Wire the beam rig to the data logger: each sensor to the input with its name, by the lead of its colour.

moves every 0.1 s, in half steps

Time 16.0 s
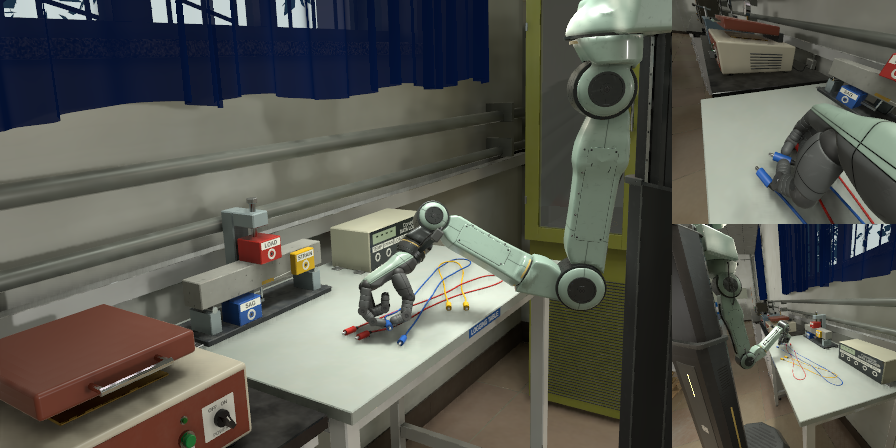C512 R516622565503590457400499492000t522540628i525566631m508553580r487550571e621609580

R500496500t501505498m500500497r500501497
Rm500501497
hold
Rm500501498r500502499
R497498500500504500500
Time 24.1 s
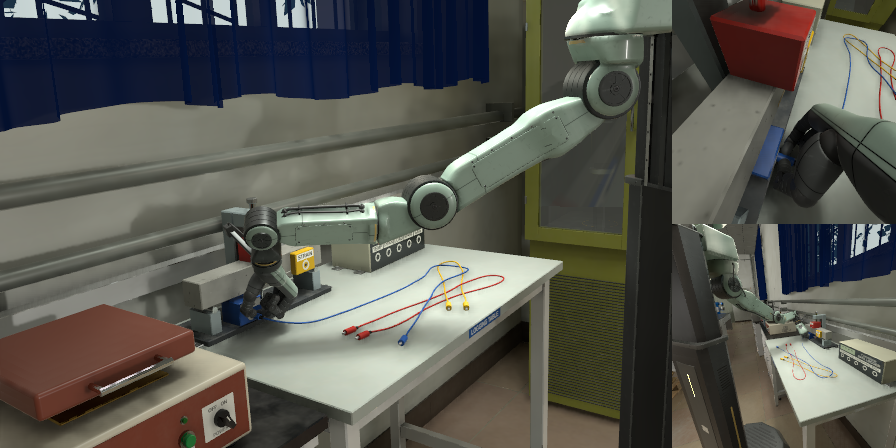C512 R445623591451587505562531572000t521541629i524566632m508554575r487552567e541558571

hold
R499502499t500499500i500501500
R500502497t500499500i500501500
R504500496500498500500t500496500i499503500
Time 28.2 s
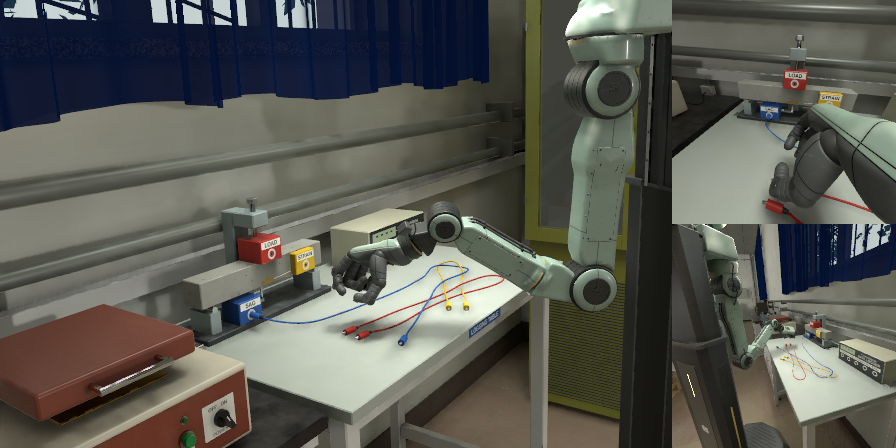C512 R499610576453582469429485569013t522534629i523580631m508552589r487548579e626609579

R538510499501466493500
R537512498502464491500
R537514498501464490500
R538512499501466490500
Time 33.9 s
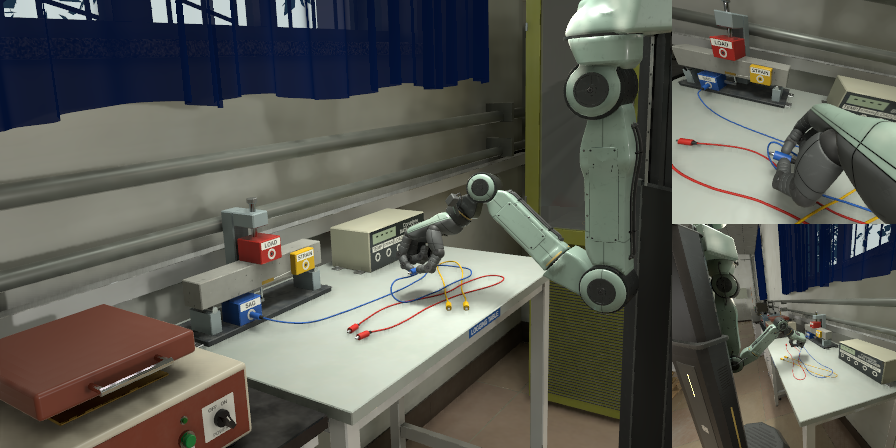C512 R538611620470590469429501571000t522541628i525567631m508554576r487552567e635609574

R529490595504536498500
R529492595503536497500
R529494595501536499500
R530496593501536499500
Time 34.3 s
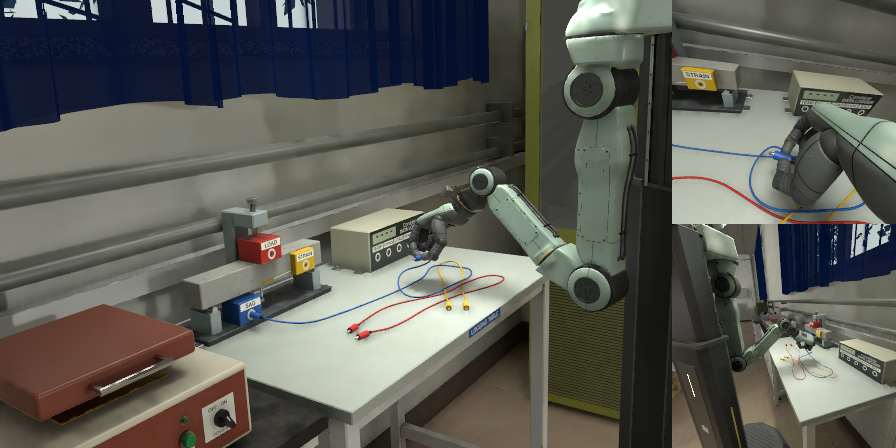C512 R545609644463591480454501589000t522542628i525567631m508554576r487552567e630609577

R533498593503538497500
R534500591503538497500
R534502591501536499500
R535506590501536499500
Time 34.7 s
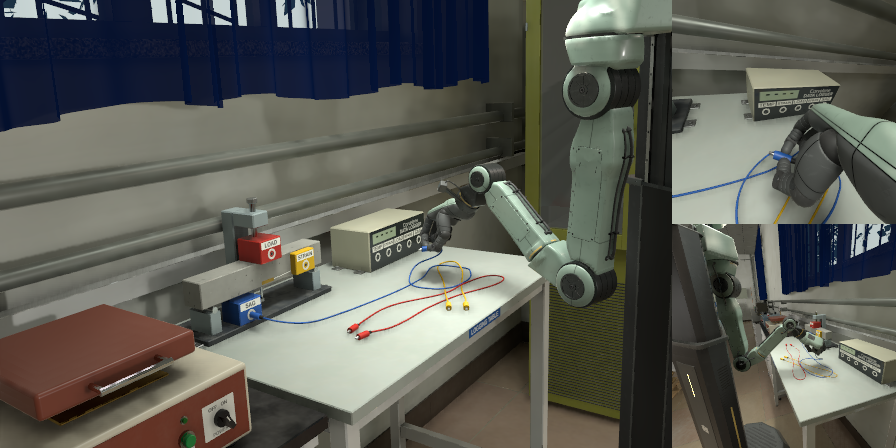C512 R552610665459591491480501598000t522542628i525567631m508554576r487552567e626609583

R535508590503538497500
R534510589503538497500
R534510589501536499500
R534514589501536499500t503511495
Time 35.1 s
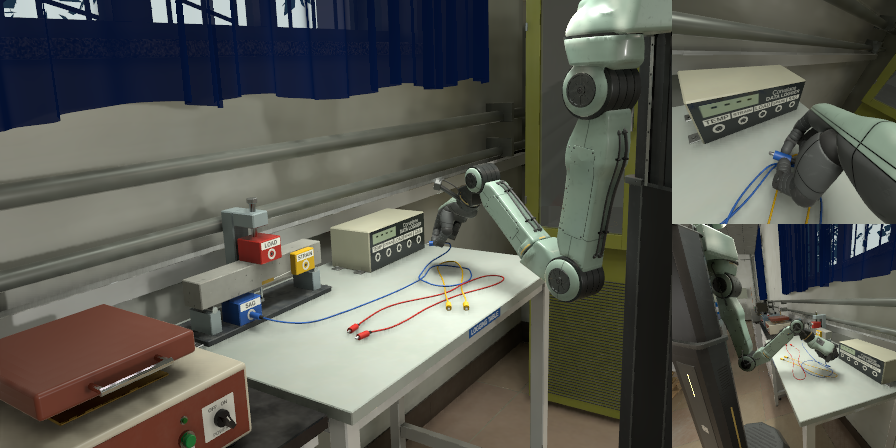C512 R560612685459591502508501600000t522542628i525567631m508554576r487552567e622608590

R534516589503536497500
R531518589503538497500
R527520588501538499500
R523520589501536499500
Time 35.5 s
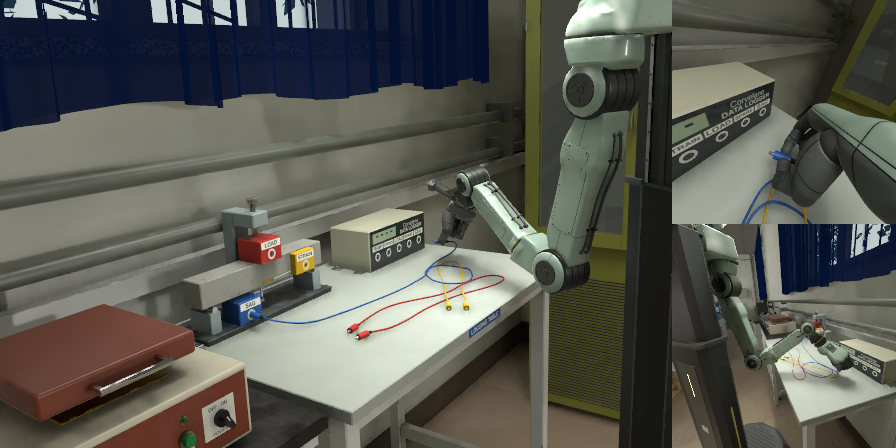C512 R566616702462592512532501595000t522542628i525567631m508554576r487552567e618607599

R515520588501536499500
R504520586501536499500
R494520580501534499500
R483516562501528499500
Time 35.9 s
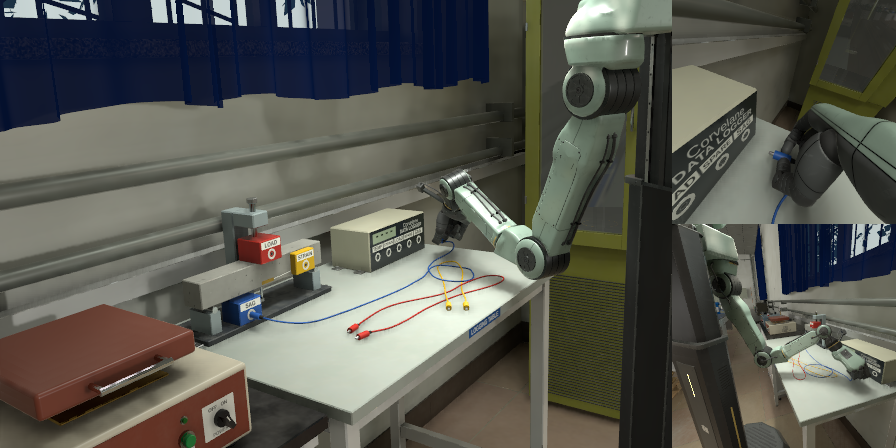C512 R568621724467592522558501581000t522542628i525567631m508554576r487552567e611602612

R476510545501520499500
R476506530501514499500
R481502518501508499500
R489500509501504499500t503510496i501490495m500500499
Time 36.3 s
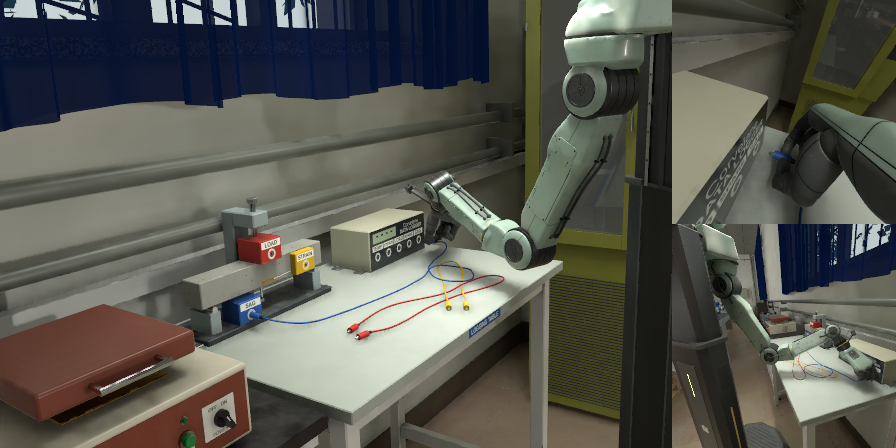C512 R563622730470592525565500576000t522542628i525567631m508554576r487552567e606598619

Rt503506498i501493497
Rt502505498i501495497
hold
Ri501494497
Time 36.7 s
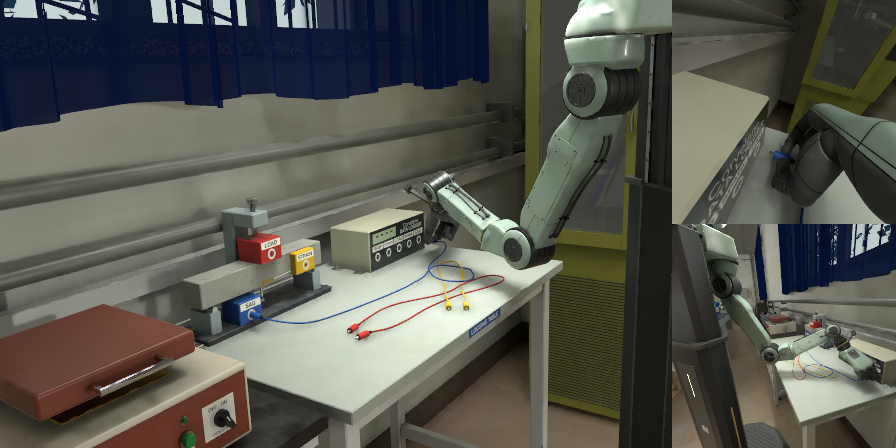C512 R563622730471592526566500576001t523541629i524568631m508554575r487552567e605598619

hold
hold
R492500503501500501500
R485500508502500504500
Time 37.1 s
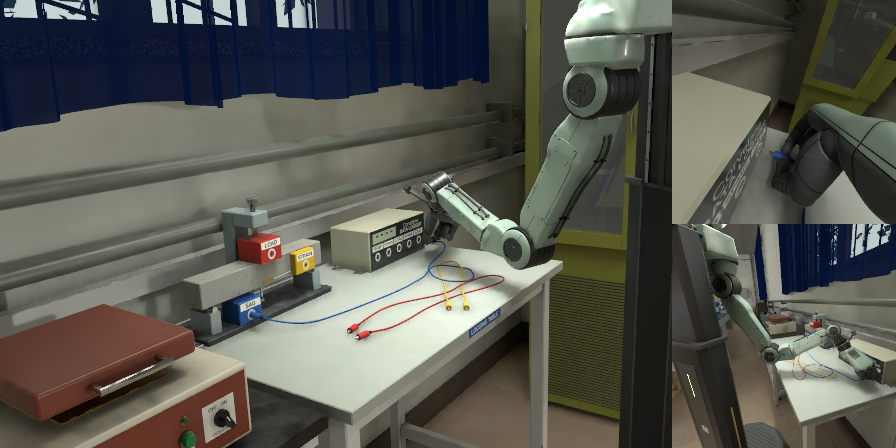C512 R562622730470592526566500575001t523541628i524567632m508554575r487552567e605598619

R482498511
R484498512
R486500509
R491500508
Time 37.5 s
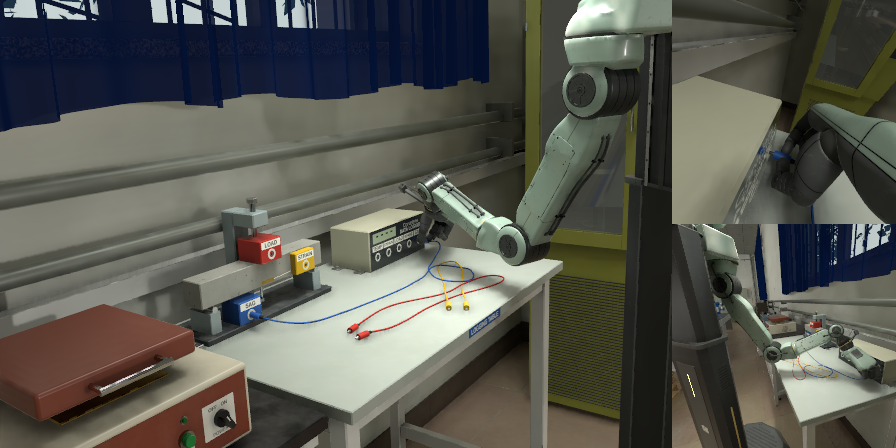C512 R559622733469591526566500576001t523541628i524568632m508554575r487552567e603596622

R495500506
R495500506501500501500i501493496
R495500506t502507498i501492496
Rt503508497i502491495
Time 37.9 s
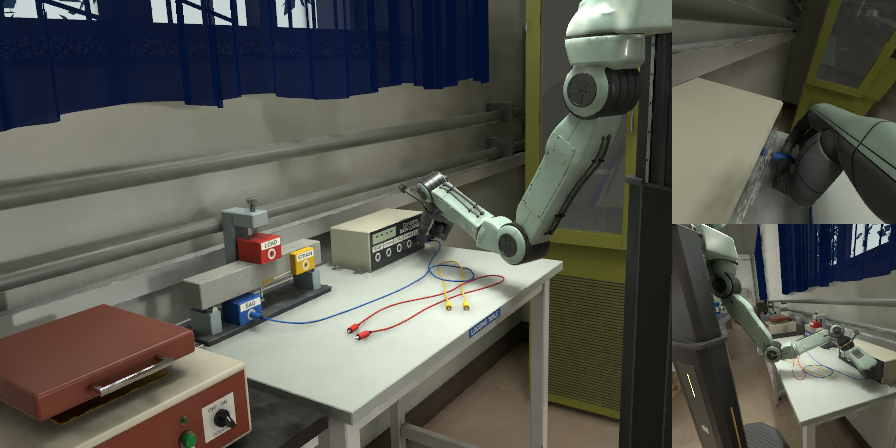C512 R559622734469591527566500575000t522541628i524567631m508554575r487552567e603596622

Rt503509497
Rt503510496i502490494
Rt504514494i503486492m500500501r500499501
Rt504522488i504479486m500500502
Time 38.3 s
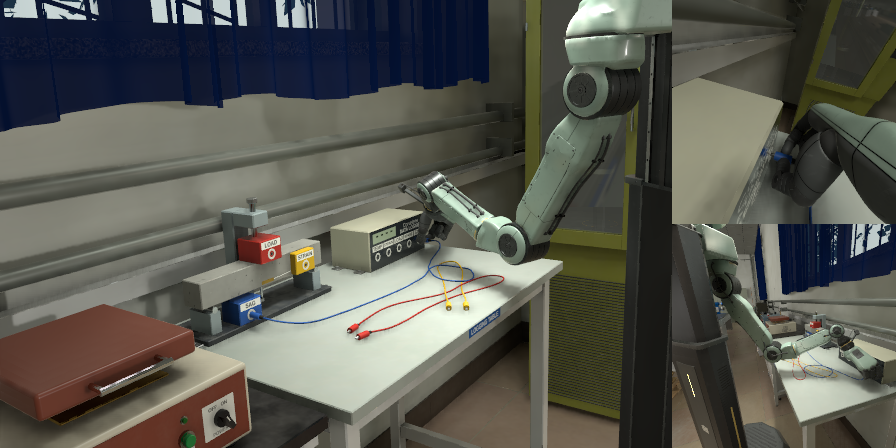C512 R559622734469591527566500575000t523541628i525567631m508554576r487552567e603596622

Rt505527485i506476483m500500501
R492500506i506475482
R489500509t505527484
R488500511m500500499
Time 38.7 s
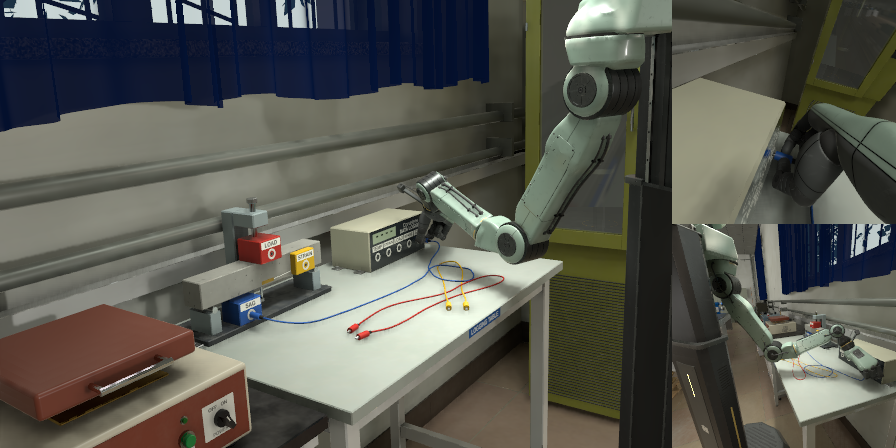C512 R558622734469591527566500575000t522542629i525567631m508554576r487551568e602595623

R487500512i506475481r500501499
R484500512
R484500512
R487500512t504526484
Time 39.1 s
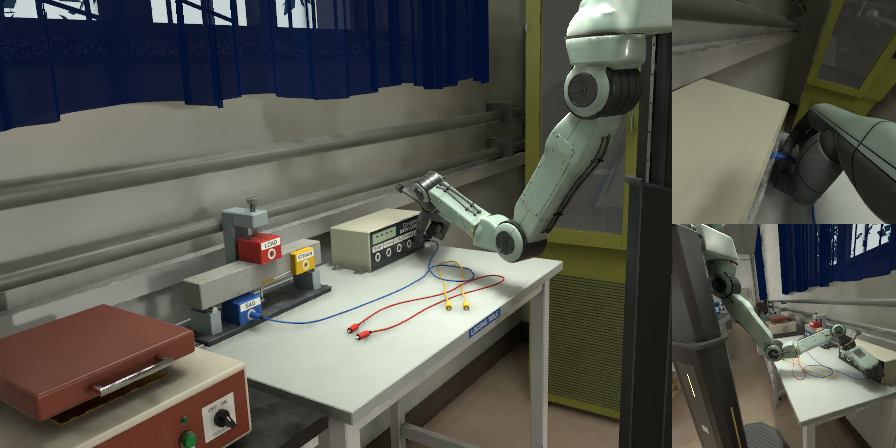C512 R557622735469591527566500575000t522542628i524567631m508554576r487552567e601594624

hold
R488500511
hold
hold
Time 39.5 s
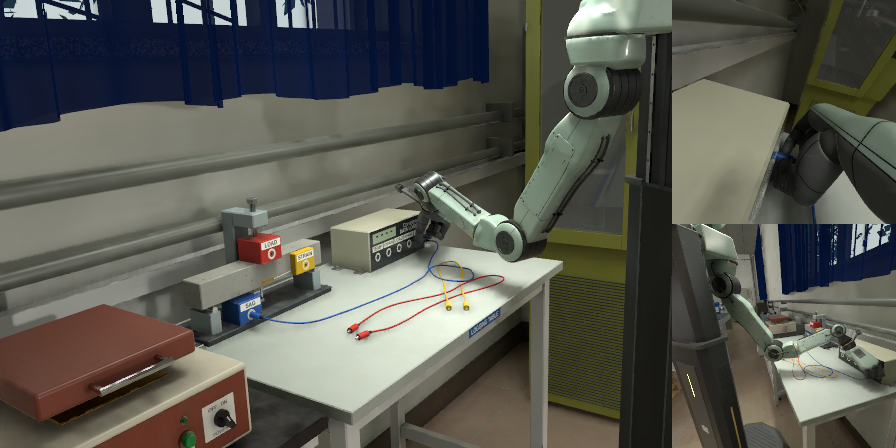C512 R557622735469591527566500575000t521542628i524567631m508554576r487552567e601594624

R496500504
R500502500500500500500t504520489i505480487
R500502500t501507497i501492496
Rt500499500i500499500
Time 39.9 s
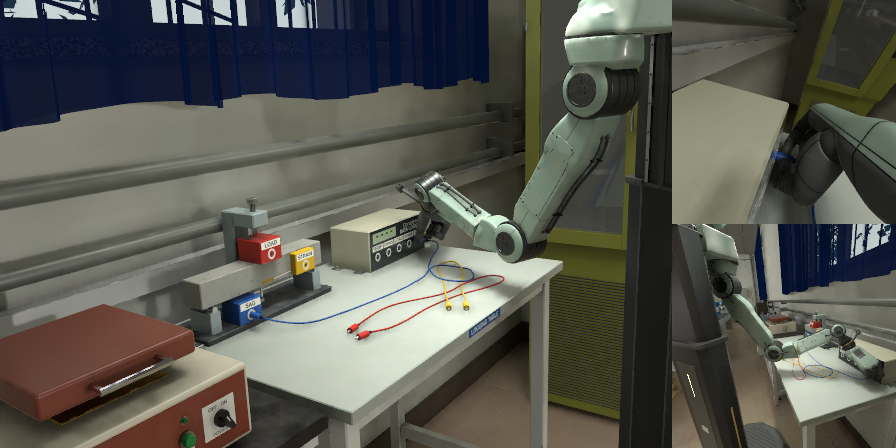C512 R557622735469591527566500575000t521542628i524567631m508554576r487552567e601595623

Ri500501500
Rt500499500
R501504499t500499500i500501500
R504502496t500497500i500503500
